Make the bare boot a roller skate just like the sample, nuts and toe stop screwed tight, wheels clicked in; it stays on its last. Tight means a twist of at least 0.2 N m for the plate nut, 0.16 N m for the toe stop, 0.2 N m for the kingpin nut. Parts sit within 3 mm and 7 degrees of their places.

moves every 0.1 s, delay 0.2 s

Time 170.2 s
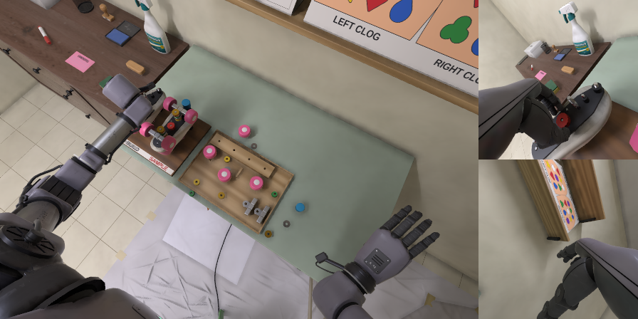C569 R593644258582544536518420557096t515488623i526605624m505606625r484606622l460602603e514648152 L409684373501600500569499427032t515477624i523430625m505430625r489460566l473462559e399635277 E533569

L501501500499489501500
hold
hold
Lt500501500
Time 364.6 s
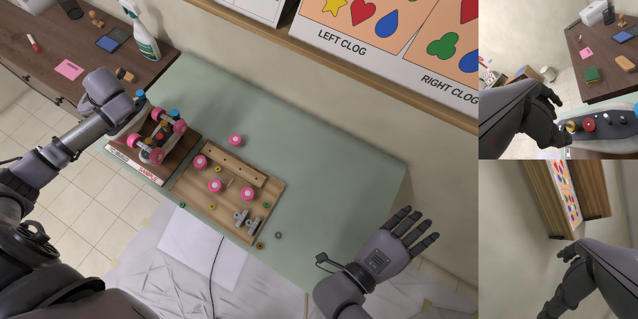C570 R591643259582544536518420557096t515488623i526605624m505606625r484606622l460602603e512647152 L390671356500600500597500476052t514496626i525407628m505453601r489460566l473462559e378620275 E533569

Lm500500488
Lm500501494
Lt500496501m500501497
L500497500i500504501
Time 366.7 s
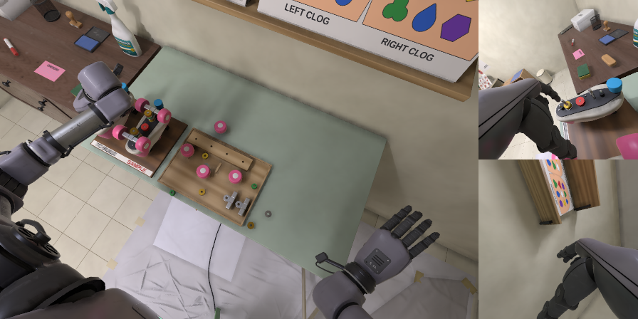C569 R596643250583544534519420557096t515488623i526605624m505606625r484606622l460602603e515647145 L397667351500600500597500474057t515502625i525405625m505456574r489460566l473462560e380615273 E533569

B463469461
B471475469
B482485481
L499498503 B492494492
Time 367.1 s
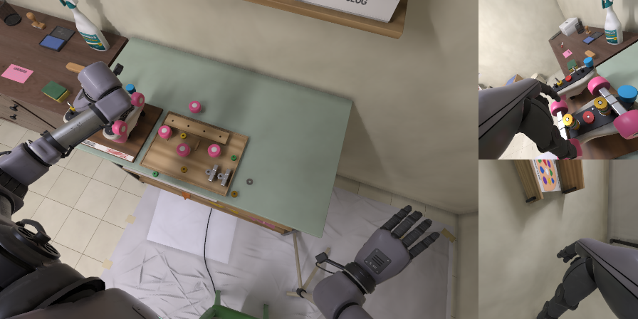C569 R590641255583544535519420557096t515488623i526605624m505606625r484606622l460602603e510645151 L390665356500600500597500475057t515502625i525405625m505456574r489460566l473462560e374613278 E533569

hold
hold
hold
hold
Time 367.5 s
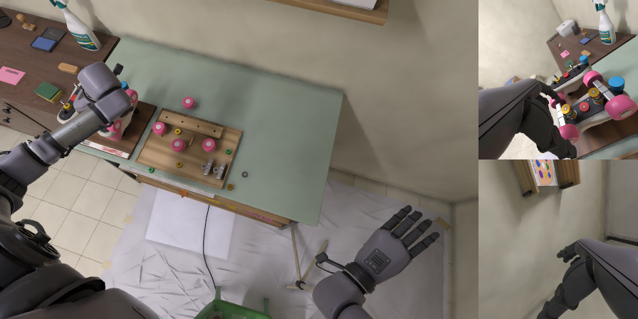C569 R591640262581544538517420557096t515488623i526605624m505606625r484606622l460602603e514644154 L387663356500600500598500478057t515502625i525405625m505456574r489460566l473462560e374612276 E533569

hold
hold
L506502497500503500500
L514504494500507500500
L524506490500512500500
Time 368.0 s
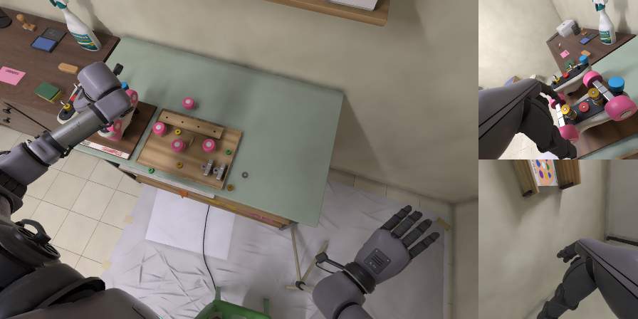C569 R594644261582544536518420557096t515488623i526605624m505606625r484606622l460602603e515648155 L392667358500600500597500476057t515502625i525405625m505456574r489460566l473462560e377616279 E533569

L532506487500516500500
L540507483500521500500
L548508480500525500500
L551509479500526499500
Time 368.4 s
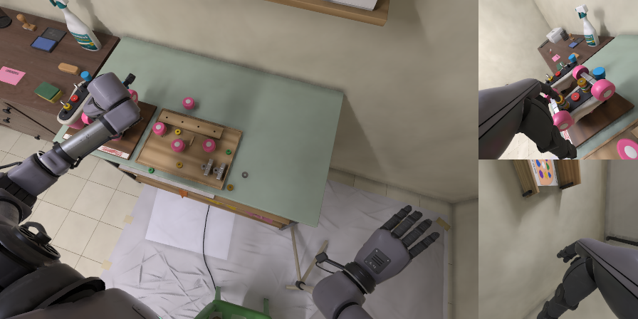C569 R594644261582544536518420557096t515488623i526605624m505606625r484606622l460602603e515648155 L404669353500600500590500456057t515502625i525405625m505456574r489460566l473462560e382626272 E533569

L552509479500526499500
L552510479500526500500
L553511479500527500500
L551515479500527499500
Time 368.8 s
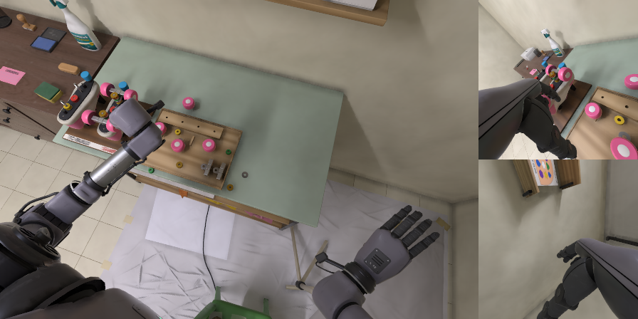C569 R594644261582544536518420557096t515488623i526605624m505606625r484606622l460602603e514648155 L426673344500600500566500425057t515502625i525405625m505456574r489460566l473462560e399643257 E533569

L546520480500526499500
L543527481500527500500
L543533482500527499500
L540535483500526499500
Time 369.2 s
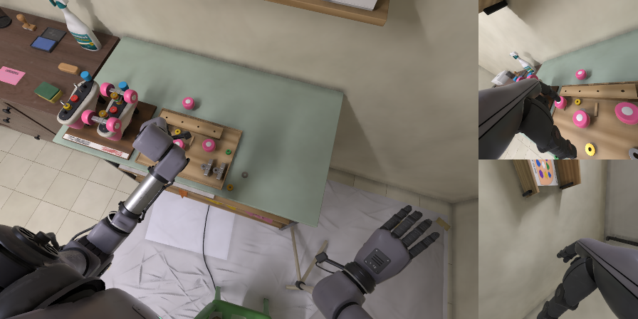C569 R594644261582544536518420557096t515488623i526605624m505606625r484606622l460602603e514648155 L447680335499600500531500405057t515502625i525405625m505456574r489460566l473462560e419651240 E533569

L536535484500525499500
L532532486500522499500
L526526489500517499500
L518519492500512499500
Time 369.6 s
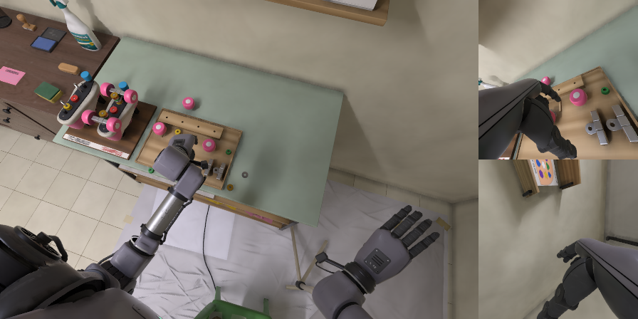C569 R594644261582544536518420557096t515488623i526605624m505606625r484606622l460602603e514648155 L465695328499600500493500400057t515502625i525405625m505456574r489460566l473462560e430652229 E533569

L511513495500508499500
L505507498500504499500
hold
hold
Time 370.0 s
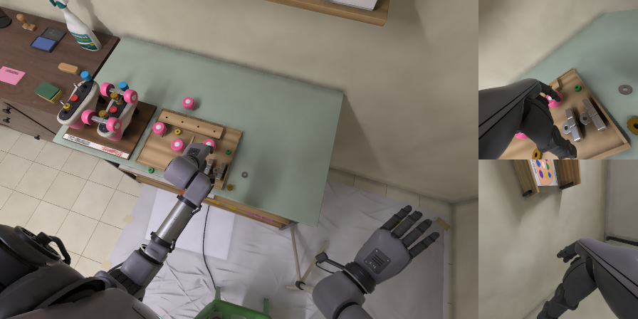C569 R594644261582544536518420557096t515488623i526605624m505606625r484606622l460602603e515648155 L472702325499600500477500403057t515502625i525405625m505456574r489460566l473462560e433652227 E533569

hold
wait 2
L499500499
hold
hold
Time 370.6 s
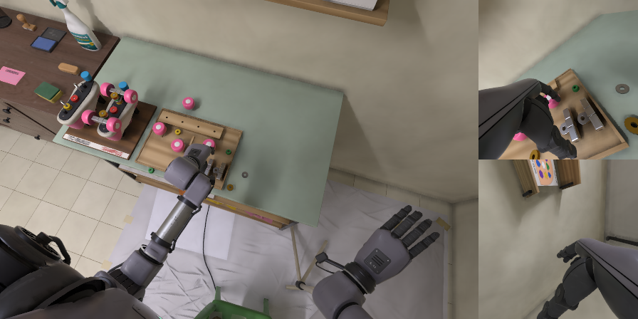C569 R594644261582544536518420557096t515488623i526605624m505606625r484606622l460602603e515648155 L472702325500600500476500403057t515502625i525405625m505456574r489460566l473462560e433652227 E533569

hold
L500506501
L499512501
L499516501500501500500
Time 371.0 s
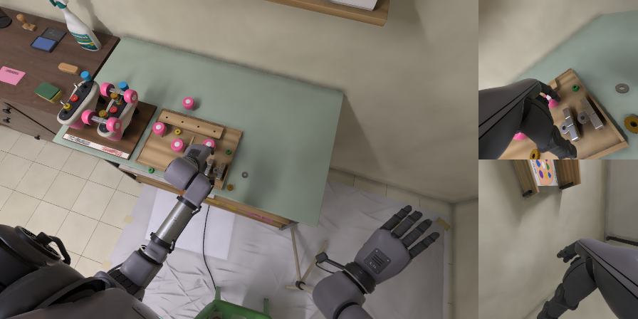C569 R594644261582544536518420557096t515488623i526605624m505606625r484606622l460602603e515648155 L472703325500600500476500403057t515502625i525405625m505456574r489460566l473462560e433652227 E533569

L499517501
L500514501
L500511500
L500506500
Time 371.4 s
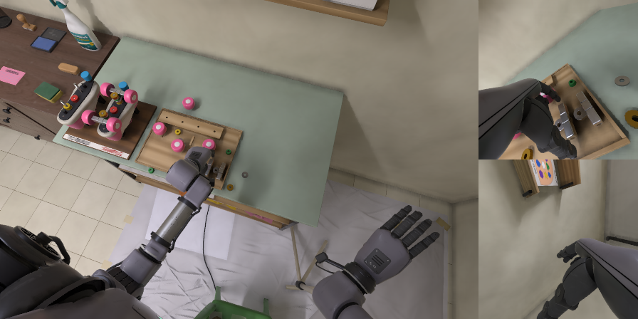C569 R594644261582544536518420557096t515488623i526605624m505606625r484606622l460602603e515648155 L471710325500600500475500403057t515502625i525405625m505456574r489460566l473462560e432652228 E533569

hold
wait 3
L501500501
L502500501499499500500
hold
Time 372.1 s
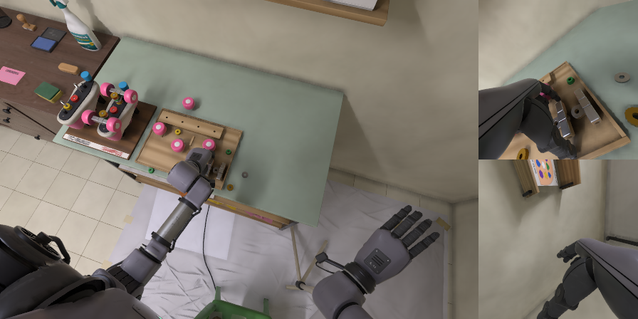C569 R594644261582544536518420557096t515488623i526605624m505606625r484606622l460602603e515648155 L471712325500600500475500403057t515502625i525405625m505456574r489460566l473462560e432652229 E533569

hold
hold
Lt500498499i499505500
Lt500497499i499506500
Lt500496500i499506500
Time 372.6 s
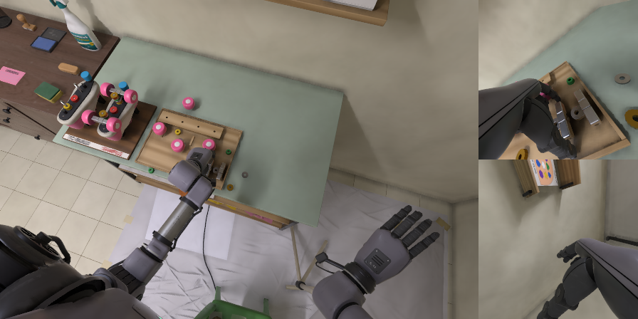C569 R594644261582544536518420557096t515488623i526605624m505606625r484606622l460602603e515648155 L472712325500600499476499403057t515502625i525405625m505456574r489460566l473462560e433652229 E533569

Lt500494500i499506500
Lt500494500i499506500
Lt500495500i499506500
Lt500495500i499506500
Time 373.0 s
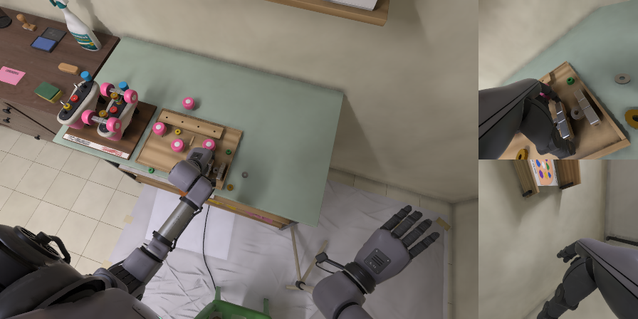C569 R594644261582544536518420557096t515488623i526605624m505606625r484606622l460602603e515648155 L472712325500600499476499403047t515497624i524413625m505456574r489460566l473462560e433652229 E533569

hold
Lt501486500i499513499m500500498r500500498l500500498
Lt501477498i498522497m500500497r500500497
Lt502474497i498524496m500500497l500500497
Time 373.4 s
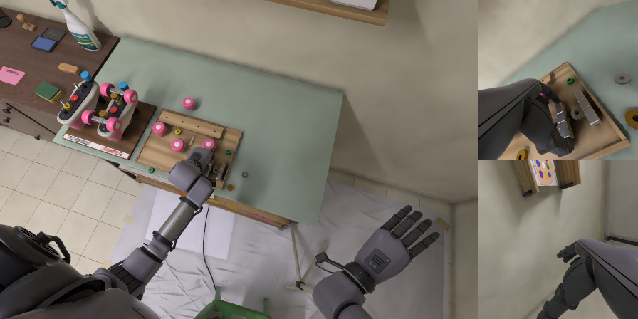C569 R594644261582544536518420557096t515488623i526605624m505606625r484606622l460602603e515648155 L472712325500600499476499403043t515494624i524416625m505456574r489460566l473462560e433652229 E533569

Lt503474497i498525496m500500497r500500497
Lm500500497r500500497l500500498
Lm500500497l500500498
Lm500500497r500500497l500500498
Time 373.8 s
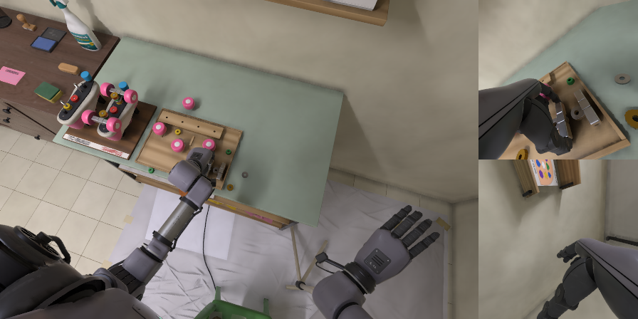C569 R594644261582544536518420557096t515488623i526605624m505606625r484606622l460602603e515648155 L472711325500600499476499403039t513491624i524418625m505456570r489460562l473462556e433652229 E533569

L499496500
L499489500500501500500t505475497m500500497r500499497l500499498
L497482503500506500500
L493476508500512499500m500500497r500499498l500499498
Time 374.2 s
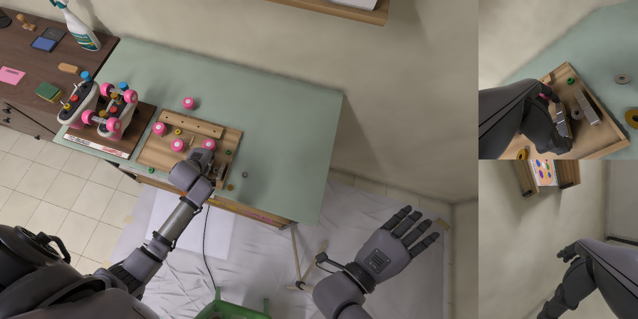C569 R594644261582544536518420557096t515488623i526605624m505606625r484606622l460602603e515648155 L472710325500600499476499403040t513491624i524418626m505456567r489460559l473462554e432652229 E533569

L484474515500518499500
L475475522500523500500
L470475527500526499500i498525495m500499499r500499499l500499499
L469475528500527499500
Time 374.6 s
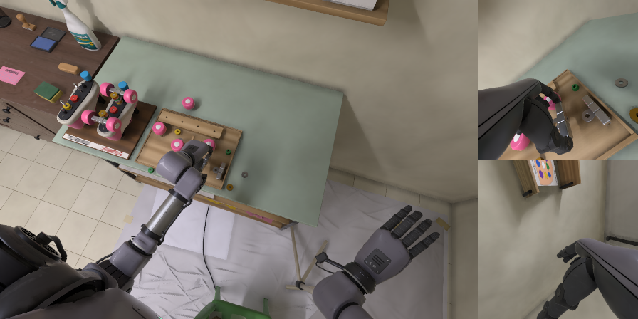C569 R594643261582544536518420557096t515488623i526605624m505606625r484606622l460602603e515648154 L467700330501600500456500410040t514491624i524418626m505456564r488459557l473461552e416651239 E533569

L468475528499527499500
L467474529499527499500
L467474530499527499500
L467475530499527499500
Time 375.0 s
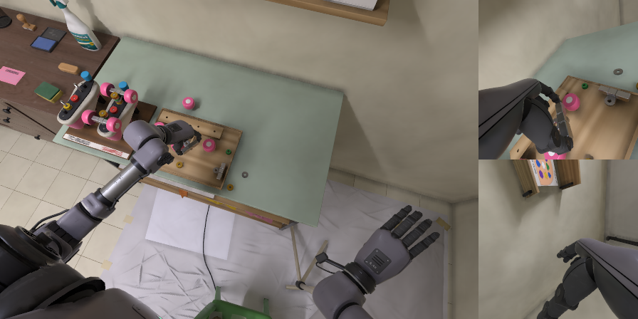C569 R594644261582544536518420557096t515488623i526605624m505606625r484606622l460602603e515648154 L454690342501600499424500435040t514491624i524418625m505455563r488458556l472460551e386633263 E533569

L468475530499526499500
L468473530499526499500
L468473530499526499500
L469475529499526499500
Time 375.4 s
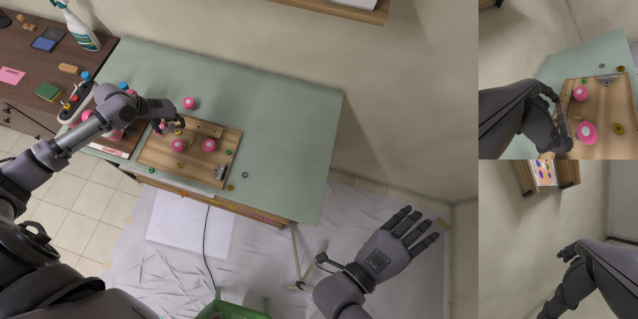C569 R594644261582544536518420557096t515488623i526605624m505606625r484606622l460602603e515648154 L440679354500600497404500470040t514491624i524418625m505455563r488458556l472460551e377613283 E533569

L472478526499524499500
L477481521499520499500
L482486516500516500500
L487491511500511501500
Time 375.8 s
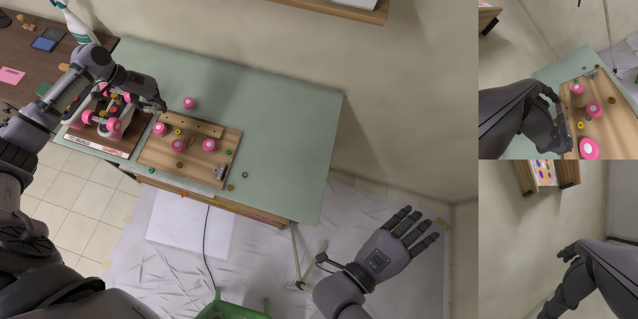C569 R594644261582544536518420557096t515488623i526605624m505606625r484606622l460602603e515648155 L427669366501600496400502507040t514491624i524418625m505455563r488458556l472460551e387612296 E533569

L493495506499506501500
L497498503
hold
hold
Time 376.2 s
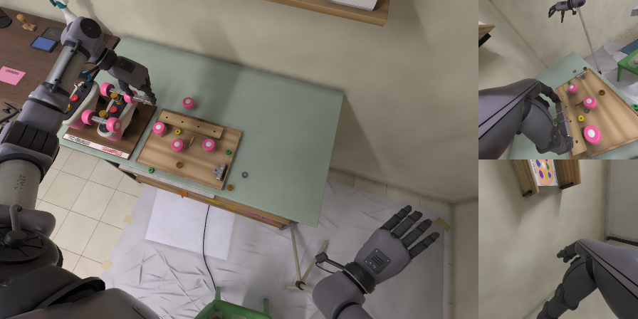C569 R594644261582544536518420557096t515488623i526605624m505606625r484606622l460602603e515648155 L423665370501600496402502521040t514491624i524418625m505455563r488458556l472460551e393612301 E533569

hold
B499503500
B495509500
B488518500
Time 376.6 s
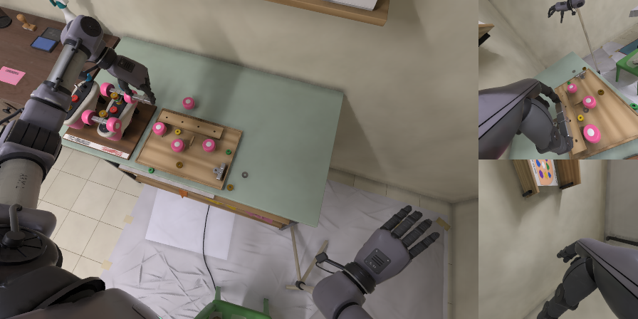C569 R594643261582544536518420557096t515488623i526605624m505606625r484606622l460602603e514648155 L422665370500600496402501521040t514491624i524418625m505455563r488458556l472460551e393612301 E533569

B481527500
B476536500
B471544500
B468549499
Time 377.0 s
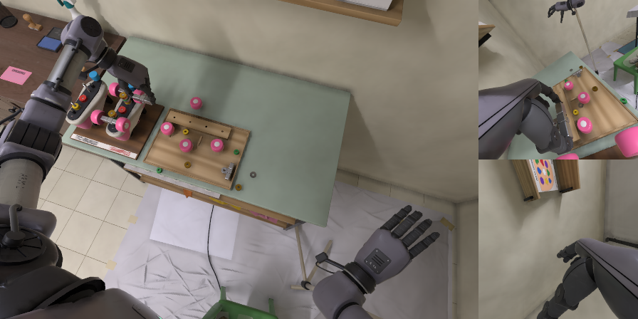C569 R587644257582544537518420557096t515488623i526605624m505606625r484606622l460602603e509648150 L415666365500600496402501521040t514491624i524418625m505455563r488458556l472460551e386612296 E533569

B465552499
B464554499
B464555500
B465553500
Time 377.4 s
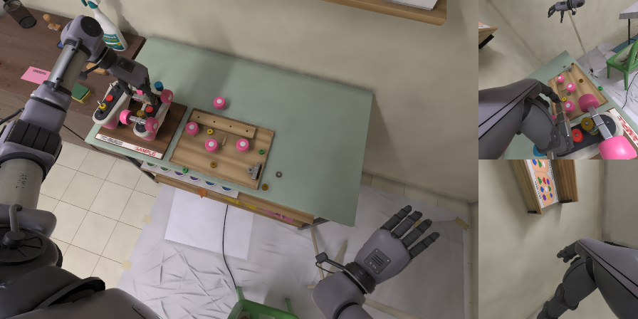C569 R587642260582544536518420557096t515488623i526605624m505606625r484606622l460602603e508646153 L415664369500600496402501521040t514491624i524418625m505455563r488458556l472460551e386611300 E533569

B467550500
B471544499
B475538499
B479531500
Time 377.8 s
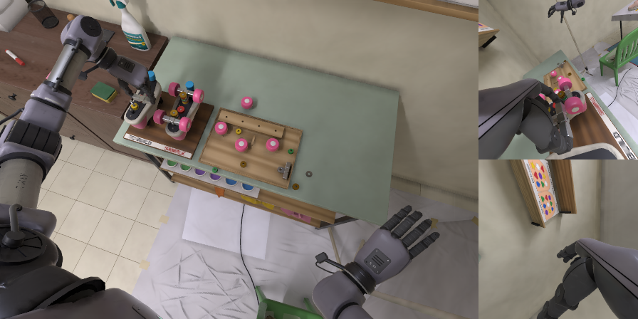C569 R587641263582544536518420557096t515488623i526605624m505606625r484606622l460602603e508645157 L416662372500600496402501521040t514491624i524418625m505455563r488458556l472460551e387609303 E533569

B485523500
B492513500
hold
hold
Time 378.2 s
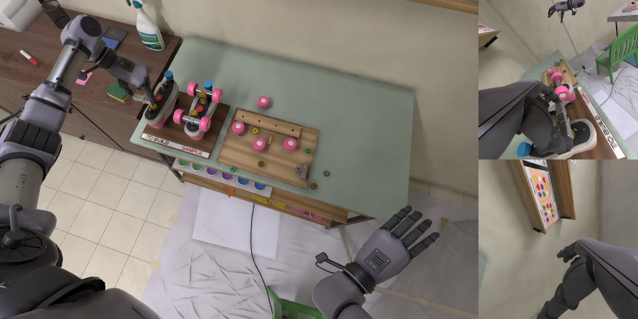C569 R593648262582544537518420557096t515488623i526605624m505606625r484606622l460602603e516652155 L420670369500600496402501520040t514491624i524418625m505455563r488458556l472460551e393616300 E533569

hold
hold
hold
hold
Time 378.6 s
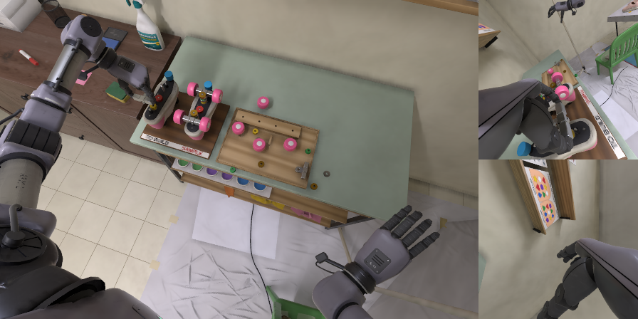C569 R595640262582544537518420557096t515488623i526605624m505606625r484606622l460602603e517645155 L423662370500600496402501520040t514491624i524418625m505455563r488458556l472460551e394609301 E533569

L500503500
L499506500
L500506500
L500505500
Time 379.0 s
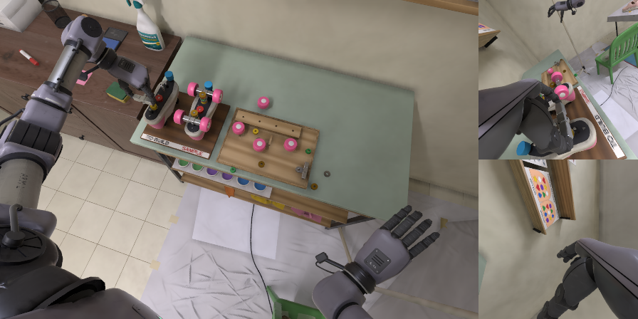C569 R595640262582544537518420557096t515488623i526605624m505606625r484606622l460602603e517645155 L423664370500600495402501520040t514491624i524418625m505455563r488458556l472460551e395609301 E533569

L500503500501501500500
hold
L499499500500500500500
hold
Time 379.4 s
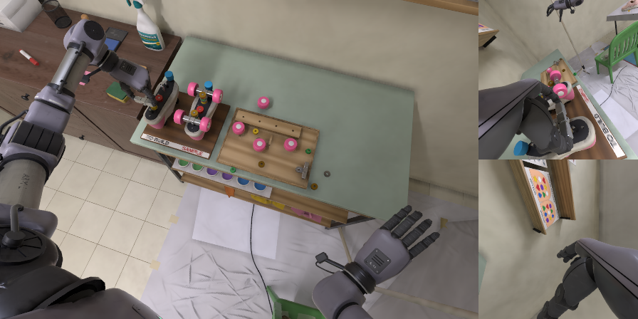C569 R595640262582544537518420557096t515488623i526605624m505606625r484606622l460602603e517645155 L423665370500600496402501521040t514491624i524418625m505455563r488458556l472460551e396610301 E533569

hold
hold
L501500500
hold
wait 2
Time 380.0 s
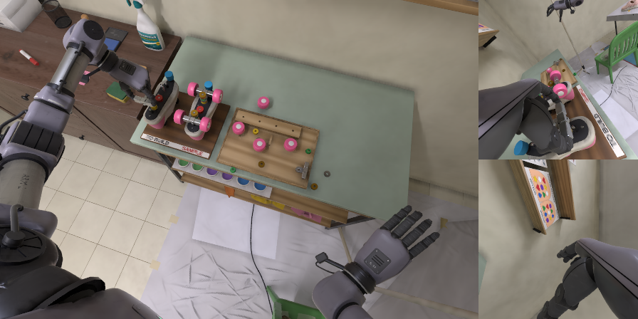C569 R595640262582544537518420557096t515488623i526605624m505606625r484606622l460602603e517645155 L423665370501600496402501521040t514491624i524418625m505455563r488458556l472460551e395610301 E533569

L500503501499500500500
L501506502498500501500
L501506502498500501500
L500505501
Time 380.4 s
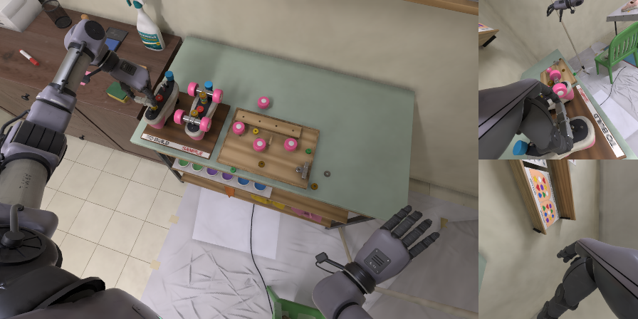C569 R595640262582544537518420557096t515488623i526605624m505606625r484606622l460602603e517645155 L423666370500600495402501521040t514491624i524418625m505455563r488458556l472460551e398611302 E533569

L500504501
L500504500
L500503500
L500503500
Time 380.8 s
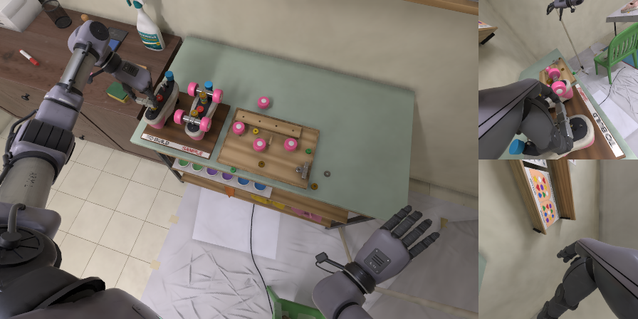C569 R595640262582544537518420557096t515488623i526605624m505606625r484606622l460602603e517645155 L423668371500600494402501521040t514491624i524418625m505455563r488458556l472460551e400611303 E533569

L500503500
L500503500
L500504500
L500504500
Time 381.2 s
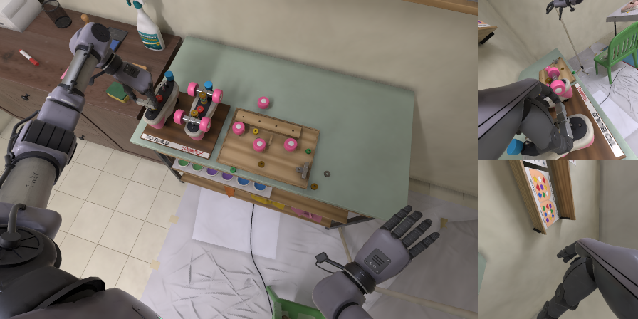C569 R595640262582544537518420557096t515488623i526605624m505606625r484606622l460602603e517645155 L423670371500600494402501521040t514491624i524418625m505455563r488458556l472460551e401612303 E533569

hold
hold
hold
L500501500
L500503500
